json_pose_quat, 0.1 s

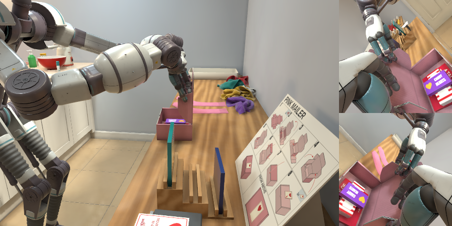R 830 -35 205, 33 17 -93, 2 98 19, 38, tips 21 23 154, 30 81 155, 6 81 155. L 815 142 207, 35 -10 -93, -20 96 -18, 39, tips 22 -22 154, 29 -83 154, 6 -81 155. Base. Camera 934 -1098 476, -15 94 -32, 99 16 -1
{"right": {"position": [0.830, -0.035, 0.205], "rotation": [0.165, 0.024, 0.982, 0.093], "gripper": 0.038, "thumb": [0.021, 0.023, 0.154], "index": [0.030, 0.081, 0.155], "middle": [0.006, 0.081, 0.155]}, "left": {"position": [0.815, 0.142, 0.207], "rotation": [0.173, -0.115, 0.975, -0.074], "gripper": 0.039, "thumb": [0.022, -0.022, 0.154], "index": [0.029, -0.083, 0.154], "middle": [0.006, -0.081, 0.155]}, "base": [0.000, 0.000, 0.000]}

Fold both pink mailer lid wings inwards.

{"right": {"position": [0.831, -0.039, 0.204], "rotation": [0.164, 0.019, 0.982, 0.093], "gripper": 0.032, "thumb": [0.022, 0.024, 0.154], "index": [0.030, 0.076, 0.155], "middle": [0.006, 0.076, 0.155]}, "left": {"position": [0.814, 0.146, 0.206], "rotation": [0.173, -0.114, 0.976, -0.074], "gripper": 0.034, "thumb": [0.022, -0.023, 0.154], "index": [0.029, -0.079, 0.154], "middle": [0.006, -0.076, 0.155]}}
